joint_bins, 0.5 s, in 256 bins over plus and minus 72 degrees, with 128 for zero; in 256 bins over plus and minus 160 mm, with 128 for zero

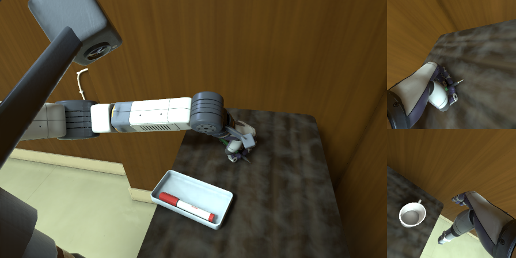R joints 104 1 -81 81 -114 95 -102, 562 113 1118, 0 0 -100, 100 0 0, 96, tips 15 -12 123, 21 106 124, 4 106 125, -13 107 122, -28 104 102. L joints 17 54 -6 85 25 -75 53, 545 587 820, 1 0 -100, -63 -78 0, 0, tips 18 -35 106, 19 -55 107, 6 -44 71, -10 -40 64, -21 -39 57. Torso joints 662. Camera 544 109 1313, -20 74 -64, 97 22 -6

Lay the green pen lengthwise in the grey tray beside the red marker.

128 128 128 128 128 128 128 255 128 128 128 128 128 128 128 128 128 128 128 128 128 128 128 131 131 130 132 131 122 127 0 128 127 128 128 129 128 128 128 125 128 128 125 128 127 125 128
